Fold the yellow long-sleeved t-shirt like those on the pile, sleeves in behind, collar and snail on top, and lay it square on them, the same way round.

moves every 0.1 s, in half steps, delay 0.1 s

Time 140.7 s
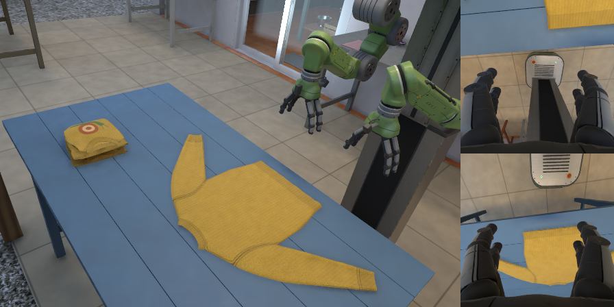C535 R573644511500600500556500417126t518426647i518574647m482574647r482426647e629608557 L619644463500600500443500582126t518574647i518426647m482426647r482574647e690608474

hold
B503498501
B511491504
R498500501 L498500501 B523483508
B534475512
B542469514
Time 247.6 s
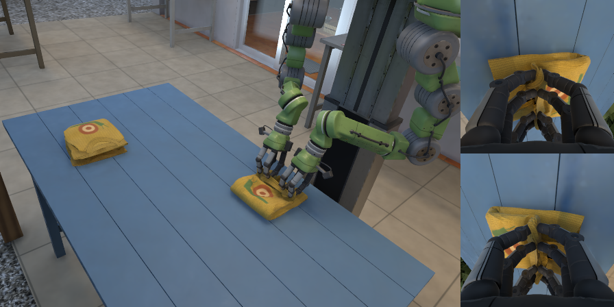C535 R547681480478593469571537560000t518490645i518506643m482507644r482491645e573633575 L564682460466593484429464440001t519510645i518493643m482493644r482508644e661638475

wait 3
R499500498 L500500500
L499502498
hold
L500500500
hold
hold
R500500500
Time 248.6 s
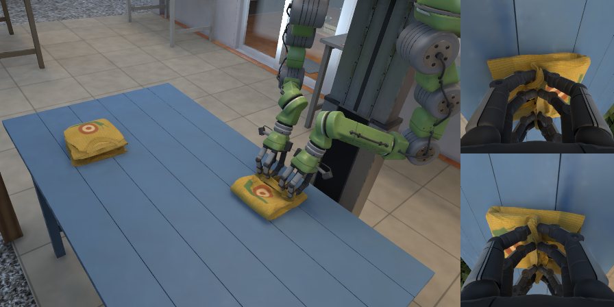C535 R547682480478593469571537560000t518490645i518506643m482507644r482491645e573633575 L564682460466593484429464440001t519510645i518493643m482493644r482508644e661639476

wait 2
R501500502503500497500t500524486i500469479m500467478r500534477 L501500502501498497500t500475486i500531480m500531479r500469480
R503500503506500493500t500513494i500483491m500482490r500520490 L503500503504498494500t500487493i500517491m500517490r500483491
R503500503507500491500t500497500i500504501m500503500r500499500 L503500503505500492500t500502500i500497501m500497501r500503501
R503500503507500491500t500491502i500513503m500513502r500489502 L503500503507500491500t500509502i500487504m500488503r500512503
R503502503507500491500t500490502i500515503m500514502r500487502 L503500503507500491500t500510502i500485504m500486503r500514503
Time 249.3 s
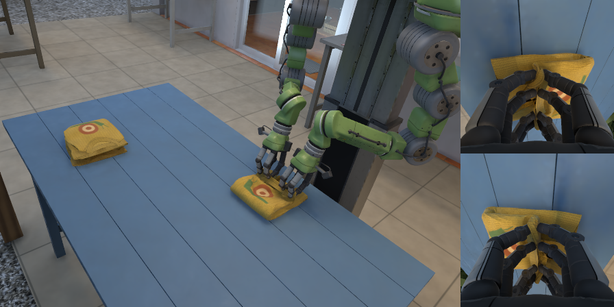C535 R548682481483595474573530562007t518487645i518510644m482510645r482489645e573634572 L565682461471595487428470438007t519513645i518490644m482490645r482510644e658639476

R503502503507500491500t501490502i500514503m500513503r500488502 L505500502507500491500t500509502i500486503
R505500502507500491500t500497500i500506501m500505501r500495501 L506500504507500491500t500503500i500495501m500495501r500505501
R506500504507500491500i500501500m500501500r500499500 L504498505507500491500i500500499r500501500
R504500505507500491500m500499500r500501500 L503500503505500492500m500501500r500499500
R503500503506500493500t500501500m500499500 L503500503505500492500t500499500
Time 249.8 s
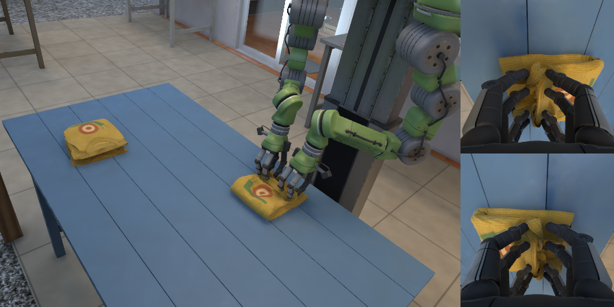C535 R549682482490597480575521563026t518479646i518521647m482521647r482479647e573634569 L566682462478597493426479436026t519521647i518479647m482479647r482521647e654639476

Ri500498500m500498500r500502500 Li500501500
R501500502501500497500t500504499i500493498m500493498r500507498
Rt500507498i500489497m500490497r500510497
Rt500505499i500492498m500493498r500507498
Ri500497500m500497500r500503500
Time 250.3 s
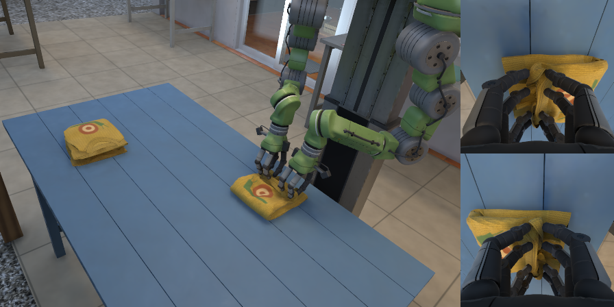C535 R550682482493598482575517564012t518485645i518513645m482512645r482487644e574633567 L567682462481598495425482436024t519520647i518480646m482480647r482520647e652640476

Rm500501501r500500501
Ri500501501m500501501r500499501
hold
Ri500501500m500501500r500499500
Rt500500501
Rm500501501r500498501 Lt500503500i500497500m500497500r500503500
R503500501502500499500t500498501i500503501m500503501r500497501 L503500501501500497500
R506500504505500496500t500495500i500506501m500507501r500493501 L506500504503500497500t500503500i500497500
R508500505506500493500t500492500i500508501m500509501r500492501 L507500506504500494500
R508500505506500493500i500507500m500507500r500493500 L507500506506500493500
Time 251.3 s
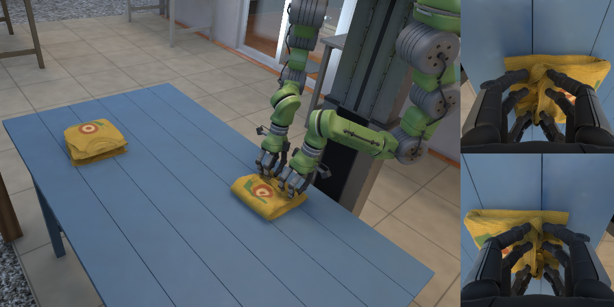C535 R550682483495599484575514564020t518482646i518517646m482517646r482483646e573633566 L567683463483598496425484436029t519523647i518478646m482477647r482523647e652640477

R509502507506500493500 L509500507506500493500
R512502508506500493500i500502500 L512502508507500491500
R512500510506500493500 L514502510507500491500
R513500512506498493500 L512500510506500493500
R516502513 L516502513504500494500
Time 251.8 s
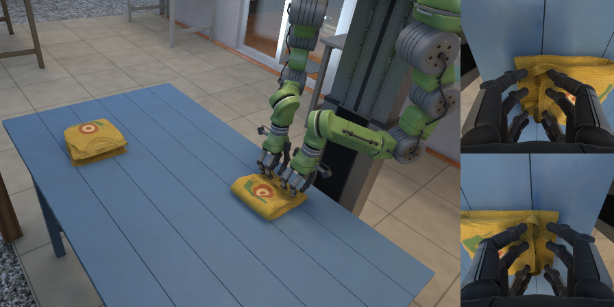C535 R553683485501600490576505565030t518477646i518523646m482523646r482477646e573633565 L571683465490599503424494435030t519523647i518477646m482477647r482523647e650639477

R516502513501500497500 L516502513
R516502513 L517500513
R516502513 L517500513
R517502513 L516502515
R516500513 L516502513
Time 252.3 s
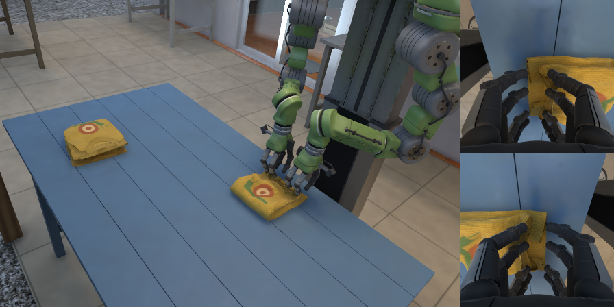C535 R557683489502600491576504565030t518477646i518523646m482523646r482477646e573632568 L574683468492600504424496435030t519523647i518477646m482477647r482523647e653639477

R509500507 L509500507
hold
hold
hold
hold
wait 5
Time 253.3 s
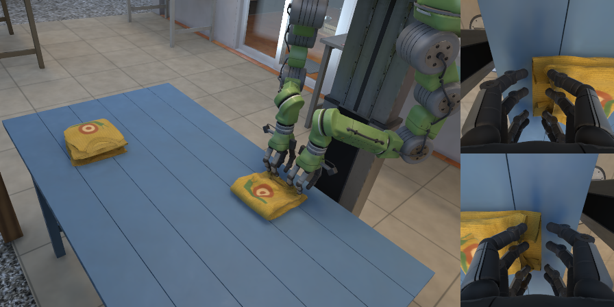C535 R559683490503600491576504565030t518477646i518523646m482523646r482477646e573632570 L576683470492600504424496435030t519523647i518477646m482477647r482523647e655638476

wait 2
R504500505502500499500 L504502505
R507502508 L509504507502502499500
R512504508 L512504508
R512504508 L512504508
R512502510 L510504511
R512502510 L510502511
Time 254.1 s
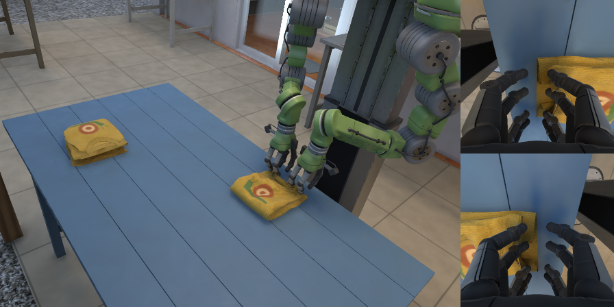C535 R561684492503600492576503565030t518477646i518523646m482523646r482477646e573632572 L578684472492600505424497436030t519523647i518477646m482477647r482523647e658638476

R512502510 L512500508
R510502509 L512502508
R510500509 L510502509
R510500509 L510500509
hold
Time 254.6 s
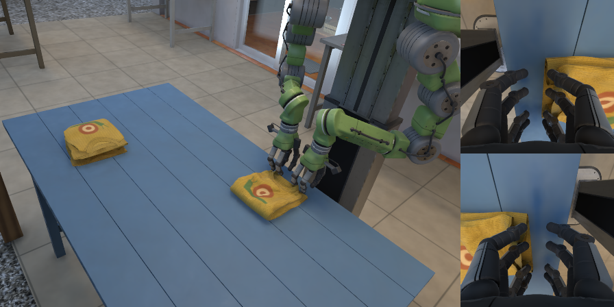C535 R564684494503600492576503565030t518477646i518523646m482523646r482477646e572631576 L581685474492600505424497436030t519523647i518477646m482477647r482523647e662637475

hold
hold
Rt500499500i500501500m500501500r500499500 L500498500
R502492499499502498500t500497500i500503500m500503500r500497500 L500492500t500503500i500497500m500497500r500503500
R502484499 L502484499500498500500
R500480500 L501480497t500502500
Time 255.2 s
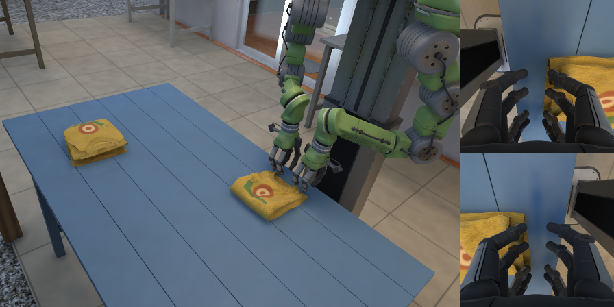C535 R564684495504600491576503565033t518475646i518524646m482524646r482476646e572631576 L581684475492600505424497435032t519525647i518476647m482476647r482524647e662637475

R499480498 L499478498
R499480498 L497480499
R499480498500500500500 L497480499
R497482497 L497482497
R497484497 L496484495
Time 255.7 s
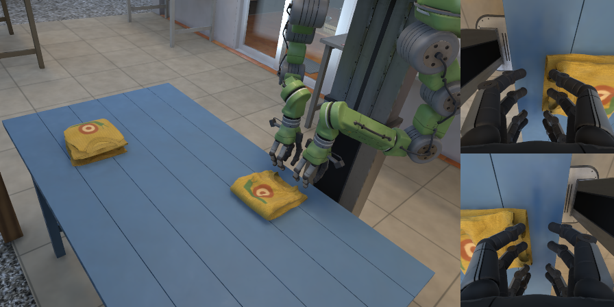C535 R564678494503600491576503564036t518474646i518526646m482526646r482474646e572630575 L581678474492600505424497435036t519526647i518474647m482474647r482526647e660636475

R490484491 L493486492
R482486485 L486486486
R472488476 L472486476
R463488469 L462488467
R455488463 L454488462
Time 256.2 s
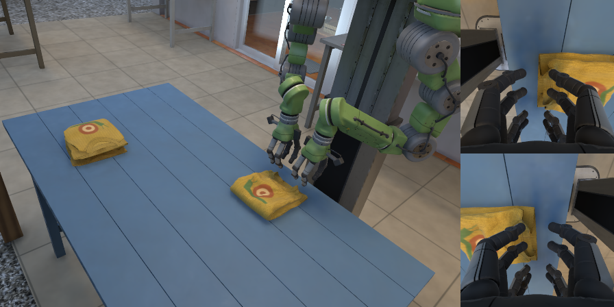C535 R561675491504600491576503564036t518474646i518526646m482526646r482474646e573630570 L578675471492600505424497435036t519526647i518474647m482474647r482526647e655636476

R451490459 L451490459
R451492459 L451492459
R452494462 L453494460
R455496463502500499500 L456496463501500497500
R457500465503500497500 L457498465502500495500
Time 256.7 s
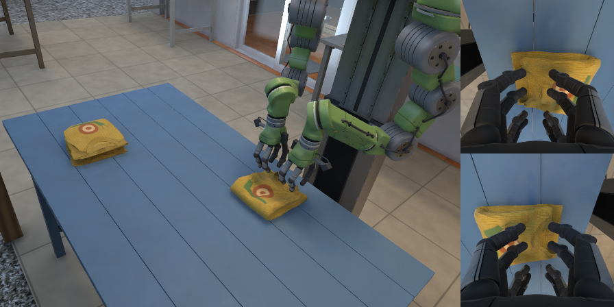C535 R547673480504600492576502565036t518474646i518526646m482526646r482474646e570630553 L564673459492600505424498435036t519526647i518474647m482474647r482526647e637636475

R456500463505500496500 L457500465502500495500
R456502463505500496500 L457502465502500495500
R457502465505500496500 L459502464502500495500
R460502468505500496500 L460502468502500495500
R464502471503500497500 L466504470502500495500
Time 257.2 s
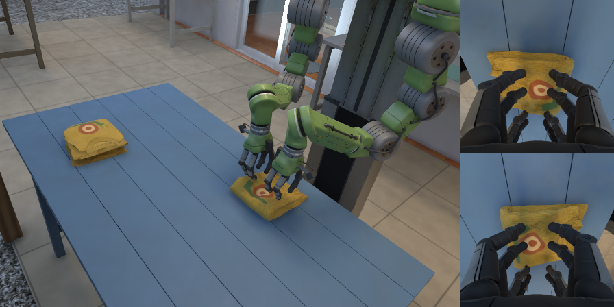C535 R536673471508600496576496565036t518474646i518526646m482526646r482474646e564628540 L554673450498600508424504435036t519526647i518474647m482474647r482526647e624634470

R469502475503500497500 L469502475503500497500
R476502481503500497500 L475502479503500497500
R481504484 L482504485501500497500
R484508487502500499500 L485508488
R488510490 L488508490500500500500
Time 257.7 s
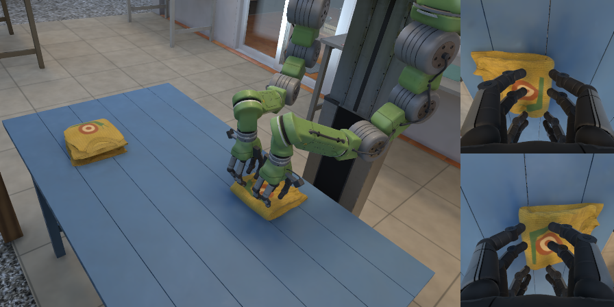C535 R528675463512599500576491564036t518474646i518526646m482526646r482474646e558626529 L546675443502599511424509435036t519526647i518474647m482474647r482526647e613632465

R491512493 L491510493
R492512495 L493512494
R494512496 L494514496
R497512497 L497512497
hold
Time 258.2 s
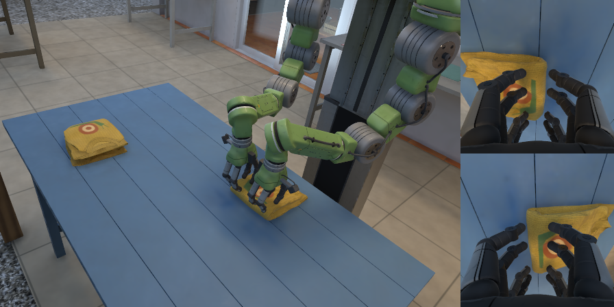C535 R525678461512599501576491564036t518474646i518526646m482526646r482474646e556627527 L543678441502599512424509435036t519526647i518474647m482474647r482526647e611633464

L500500500
hold
hold
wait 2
L503498503
hold
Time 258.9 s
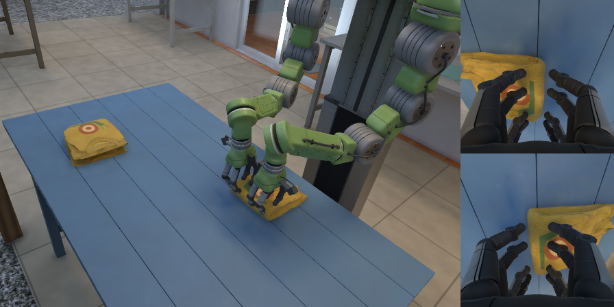C535 R525679461512599500576491564036t518474646i518526646m482526646r482474646e556628527 L543679441502599511424509435036t519526647i518474647m482474647r482526647e611633464

hold
hold
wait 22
R500504500 L501504502
R501508502501500497500 L499508503502500499500
R501512502 L499512503503500497500
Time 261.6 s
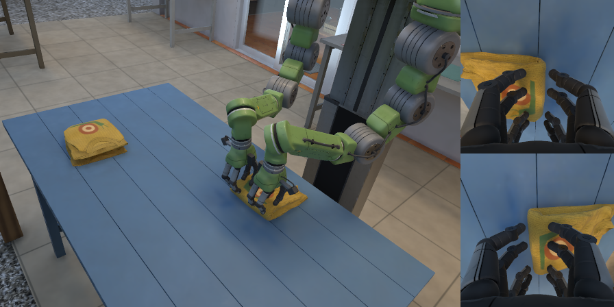C535 R525679461512599501576491564036t518474646i518526646m482526646r482474646e556628527 L543679441502599512424509435036t519526647i518474647m482474647r482526647e611634464

R501514502501500497500 L499514503503500497500
R501518502502500495500 L499516503503500497500
R501518502502500495500 L499516503503500497500
R501518502 L501518502
R503518501 L503518501
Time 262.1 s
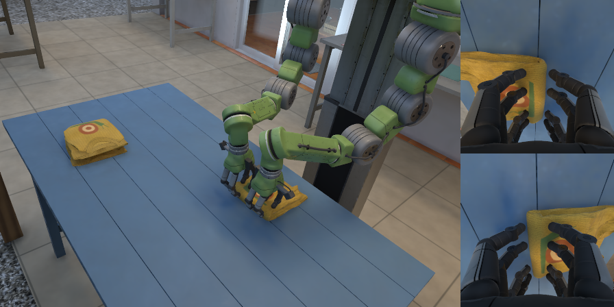C535 R525684461516599503575486564036t518474646i518526646m482526646r482474646e555629526 L542684442505599515425514436036t519526647i518474647m482474647r482526647e609634463

R503516501 L503516501
R503514503 L503514503
R501512502 L503514501
R501512502 L501510502
Ri500500501 L503508501
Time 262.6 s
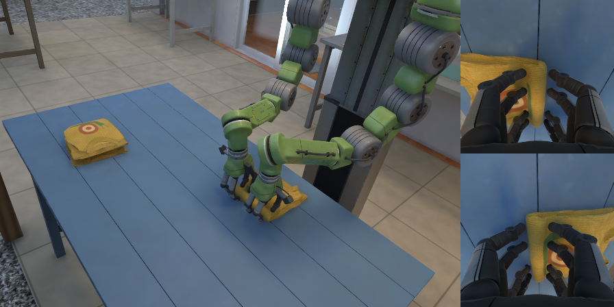C535 R525687461516599503576486564036t518474646i518526646m482525646r482474646e555630526 L543688442505599515425514436035t519526647i518475646m482475647r482526647e609635463

L503504501
Li500499501m500499500
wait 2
Lm500499500
Rm500501501 L501504502
Ri500500502 L501506502
R503504503 L503506501
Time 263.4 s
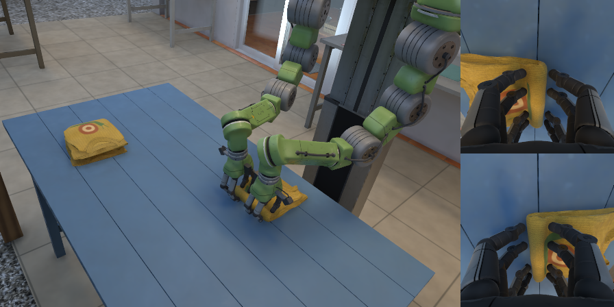C535 R525688461516599503576486564036t518474646i518526646m482526647r482474646e555630526 L543688442506599515425514436035t519526647i518475646m482474646r482526647e609636463

L503506501
Li500499501
L503506503
L503508503
Li500498502
L503506501
R501504502t500502500i500499500m500498500r500502500 Lt500498500i500501501m500502500r500498500
R501504504t500504499i500493498m500493498r500506499 L503506503t500495499i500505499m500505499r500494499
R504506505t500502500i500496500m500497500r500502500 L506508504t500497500i500503500m500502500r500497500
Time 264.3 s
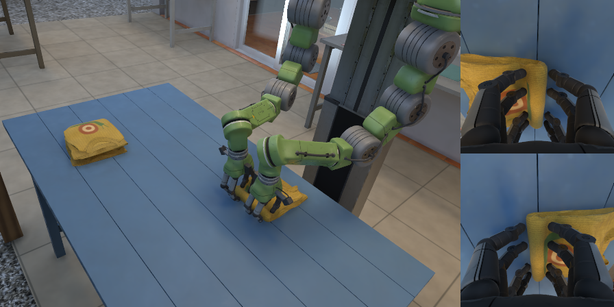C535 R525687461516599503575486564035t518475646i518525647m482525647r482475646e555630526 L543688442506599515425514436034t519525647i518475647m482474646r482525647e609636463

Rt500504499i500493498m500493498r500505499 L506506504t500496499i500506499m500505499r500494499
R503504503t500512496i500481494m500482494r500517494 Lt500489496i500517495m500516495r500484494
R503504503t500523491i500467485m500467485r500532486 L503508503t500479491i500530488m500529488r500471487
R504504505t500528486i500460478m500462478r500537478 L503506503t500473487i500538480m500537481r500464480
Rt500523489i500468482m500469482r500531482 L505506502t500477488i500535481m500532482r500470482
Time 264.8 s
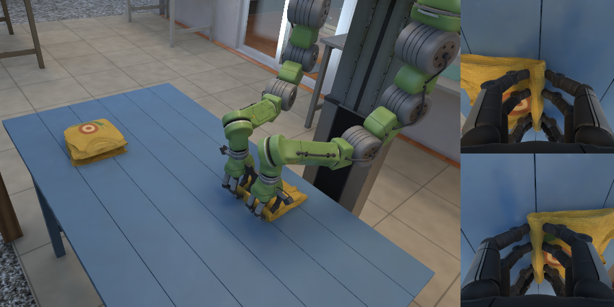C535 R526688462516599503576486564008t518487643i518510642m482510643r482489642e556630527 L543689443506599515425514436012t519514643i518486643m482487642r482511642e610636464

R503506503t500521490i500471484m500470483r500529484 L506506504t500478489i500533482r500470483
R504506505 L506506504t500478489m500531483
Rt500522489i500469482m500469481r500531482 Li500533481m500531482r500469482
R504506505t500523488i500468480m500467479r500533480 L506508504t500477488i500534480m500532481r500468481
R507506506 Lr500468480
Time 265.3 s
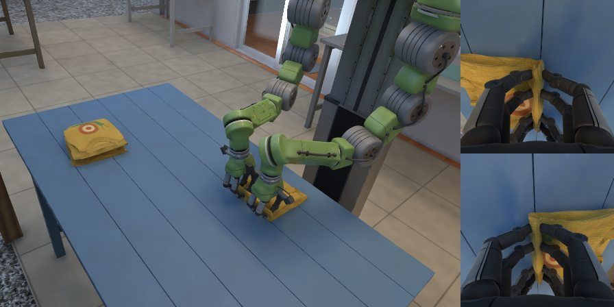C535 R526688462515599502576487564006t518488643i518509642m482510643r482489643e556630527 L544688443505599514425513436009t519512643i518488643m482489643r482510643e611636464

Rt500524487i500467480 L507508506
R507508506 L508506505i500534480
R507506506 L508506505
R507506506 L508508505t500476487
R507508506r500533480 Lm500532480
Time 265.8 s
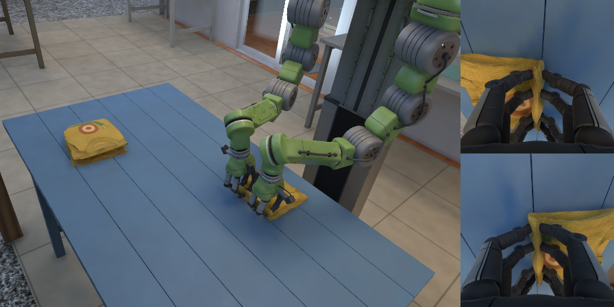C535 R527688463515599502576487564005t518488644i518509643m482510643r482489643e557631528 L544688443505599514424513436008t519512643i518488643m482489643r482510643e611636465

R507508506 L508508505
R505506507
R505506507
R504508505m500466479
hold
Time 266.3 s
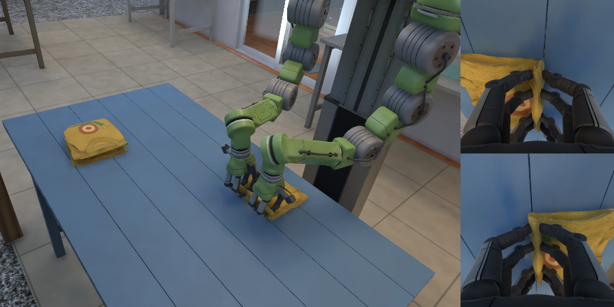C535 R527688463515599502576487564005t518487644i518508643m482509643r482489643e557631528 L545688444505599514424513436008t519512643i518488643m482489643r482510643e612636465

hold
Rr500534479
hold
hold
hold
Ri500468479
hold
Rm500466478
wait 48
Ri500467479
hold
hold
hold
hold
hold
hold
hold
hold
hold
hold
hold
hold
hold
hold
hold
hold
hold
hold
hold
hold
hold
hold
hold
hold
hold
Rt500524487
R504506505i500467478 L506506504
R507500506500500500500 L506500504
R507496506 L506496504499500503500
R507490506499500503500r500535478 L506490504
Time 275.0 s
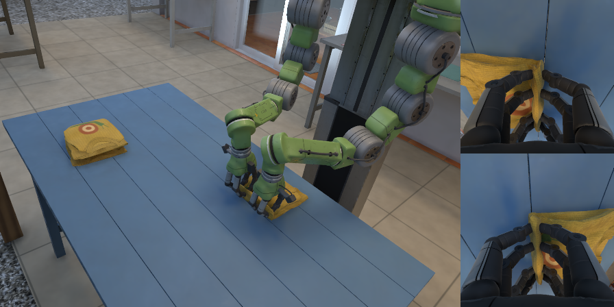C535 R528687463515599502576487564005t518488644i518509643m482509643r482489643e557631529 L545688444504599514424512436008t519512643i518488643m482489643r482510643e613636465

R507486506497500503500 L506484504497498503500r500467480
R507482506497500503500t500524487 L506480504497498503500i500534479
R506478504497498503500 L506478504498500505500
R506476504496498506500 L505476502498500505500m500533480r500467479
R506476504496500506500i500466478 L503476503497500503500
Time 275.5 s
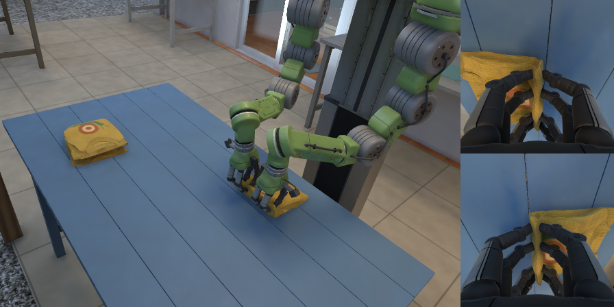C535 R529682464511599499576492565004t518489644i518509643m482509644r482489644e559630532 L546683445501599511424508435008t519512644i518488643m482489643r482510643e615636466

R503474503 L503474503495500504500i500534479
R504474505497500503500 L503472503496500506500t500475487
R504472505496500506500 L503470503496500506500
R504472505496500506500t500525486m500465477 L503470503496500506500i500535479
R503468503496500506500 L505470502496500506500m500533479r500466478
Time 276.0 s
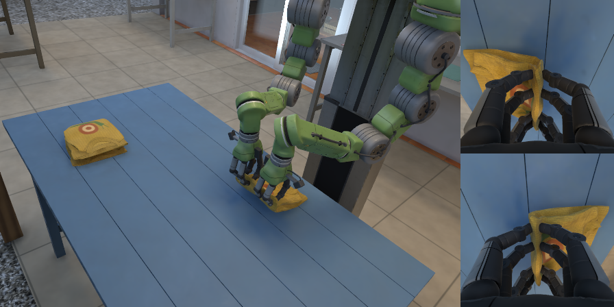C535 R529676465507600496576497564004t518488644i518509644m482509644r482489644e561629534 L546676445497600508424503435008t519512644i518488643m482489643r482510643e617635467

R505470502496498506500 L505468502496500506500t500474486
R505468502494498507500 L503466503496500506500
R503468503494500507500 L503468503495500504500t500474485
R501468504496500506500 L501468502495500504500i500535478m500533479
R501466502496500508500 L501466502494500507500r500465478
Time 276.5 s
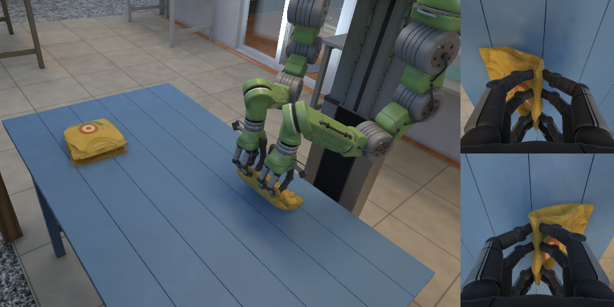C535 R530667465501600491576505565004t518488644i518509644m482509643r482489644e563627537 L547667446491600503424495435008t519513645i518489643m482490643r482511644e619633469

R503466501494500507500e503496501 L503464501495500508500e510484505
R503466501494500507500e505492507 L504466500494500507500e510490503
R503466501494500507500r500536477 L503466501494500507500t500473485r500465477
R503468501495500508500 L501466502494500507500
R501466502495500508500 L501466502496500506500i500535478m500534479
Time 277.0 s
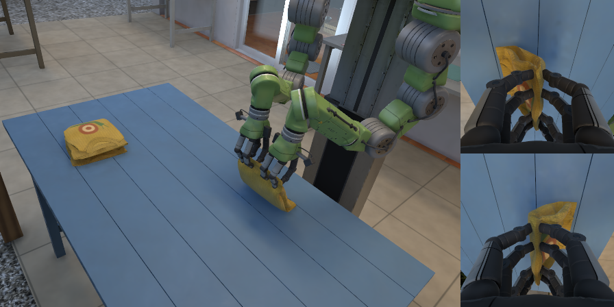C535 R530658465495599485576514564004t518488644i518508643m482509643r482489644e564625539 L547658445485599497425487436008t519513645i518489643m482490643r482510644e621631470

R501466502496500506500 L500464500495500508500
R500468500496500506500 L500466500495500508500
R500468500494500507500 L500468500494500507500i500535478
R500468500494498507500 L500468500496498506500
R500468500494498507500 L500468500496498506500
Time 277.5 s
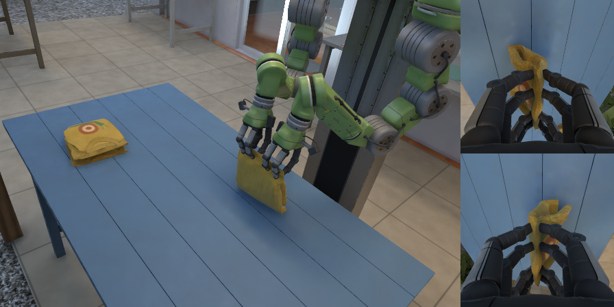C535 R529649465489597480574521563004t518488644i518508643m482509643r482489644e565623540 L546649445479597493426479436008t519513645i518489643m482490643r482511644e622629470

R500470500496500508500i500466477 L500468500494500507500i500535478r500464476
R498472501496500506500 L499470498494500507500
R498472501496500506500 L499472498496500506500
R499472498496500506500 L499472498496500506500
R499474498496500506500 L500474500496500506500t500472484
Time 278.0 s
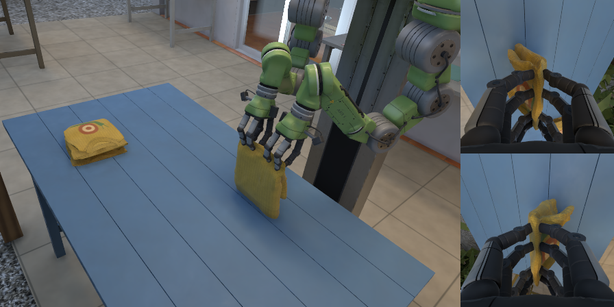C535 R529641464484596476573528563004t518488644i518508643m482509643r482489644e565621540 L545641444473596488427472437007t519513645i518490643m482490643r482511644e622626470

R497476499496500506500 L500476500496500506500
R498478501496500506500 L500476500495500504500
R500480500495500504500 L499478498495500504500
R500480500495500504500 L499480498497500503500
R499482498 L499482498497500503500
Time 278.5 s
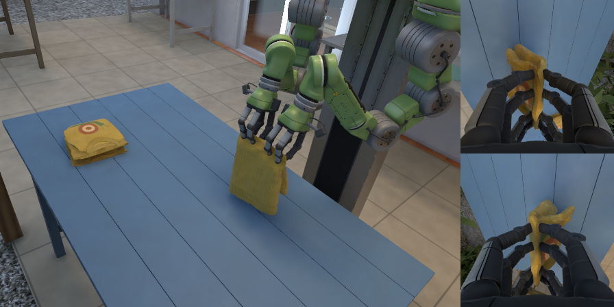C535 R528636464480594472572533561004t518488644i518508643m482509643r482488645e565620540 L545636444470594485428467439007t519513645i518490643m482491643r482511645e621625470

R499484498498500505500 L500484500497500503500
R500488500 L500488500
R501494502 L501494502499500503500
hold
hold
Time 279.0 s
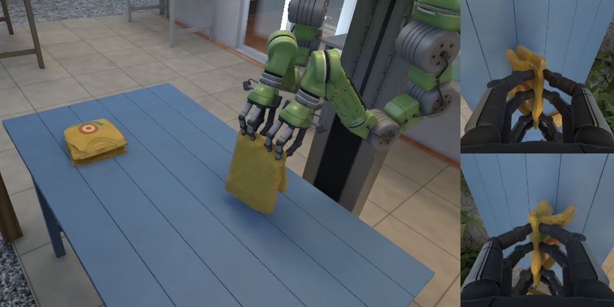C535 R527634463478593472571535561004t518488644i518508643m482509643r482488645e565620539 L544634443468593483429465439007t519513645i518490643m482491643r482511645e621624470

hold
L503498501
hold
R503498503
hold
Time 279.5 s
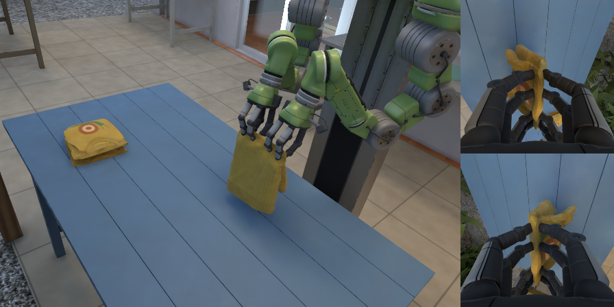C535 R527634463478593472571535561004t518488644i518508643m482509643r482488645e565620539 L544633443468593483429465439007t519513645i518490643m482491643r482511645e621624470

hold
hold
hold
hold
hold
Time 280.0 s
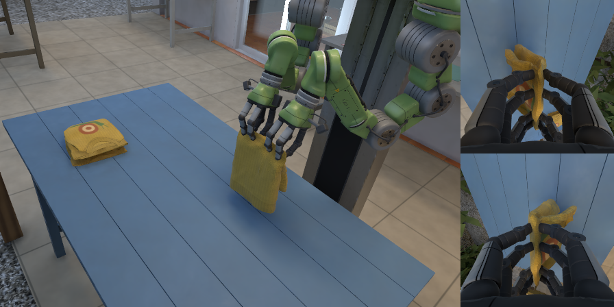C535 R528633463478593472571535561004t518488644i518508643m482509643r482488645e565620539 L544634443468593483429465439007t519513645i518490643m482491643r482511645e621624470

hold
hold
B500499500
B502495498
B506489496
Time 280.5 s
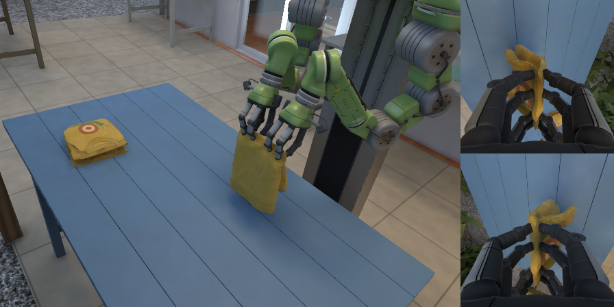C535 R527633464478593472571535561004t518488644i518508643m482509643r482488645e564620540 L544633444468593483429465439007t519513645i518490643m482491643r482511645e620624471

B510481493
B513473490
B516465487
B520459484
B523454482
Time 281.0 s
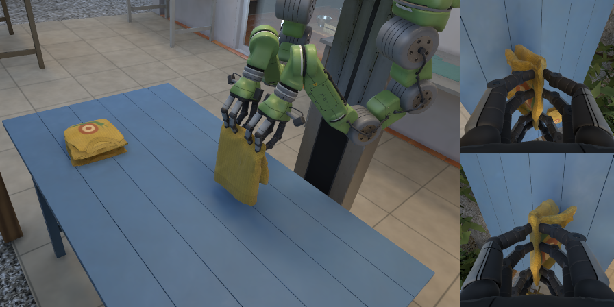C535 R512633473477593473573535558004t518488644i518508643m482509643r482488645e554620546 L528633452467593485427465442007t519513645i518490643m482491643r482511645e608624475

B525449481
B526445480
B528441478
B529438476
B530435475
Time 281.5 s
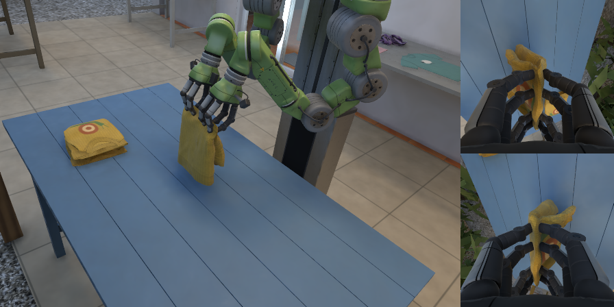C535 R476633497475593475578535552004t518488644i518508643m482509643r482488645e522620568 L490633475466593487422465448007t519513645i518490643m482491643r482511645e569624493

B531435476
B531435476
B531435475
B530436476
B529439477
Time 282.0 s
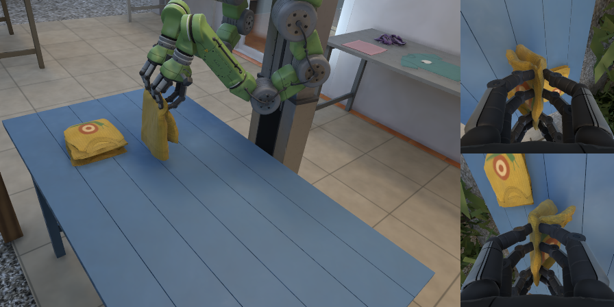C535 R439634527473593477582535544004t518488644i518508643m482509643r482488645e492620593 L451634504465593490418465455007t519513645i518490643m482491643r482511645e532624514

B527443478
B525447480
B523452482
B521457484
B518463486
